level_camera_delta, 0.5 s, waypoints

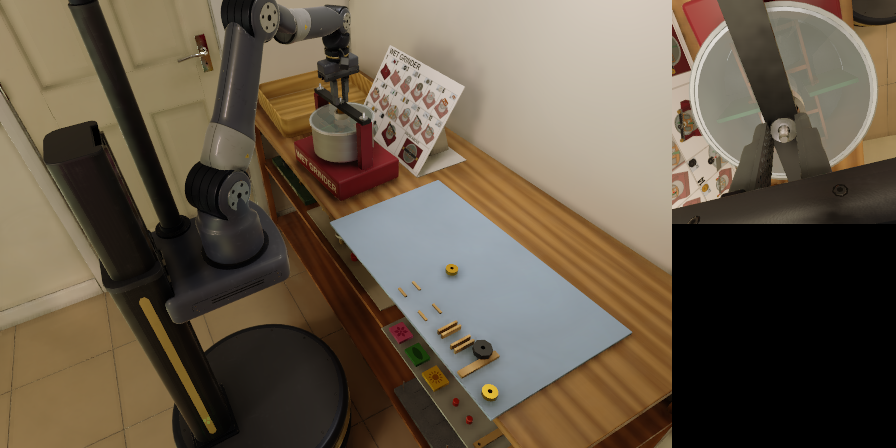R -30 593 1264, 0 100 0, -86 0 -50, 22. Base. Camera 841, -5 65 76, 100 7 0

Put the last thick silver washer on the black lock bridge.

R500502500500500500511 B500500500
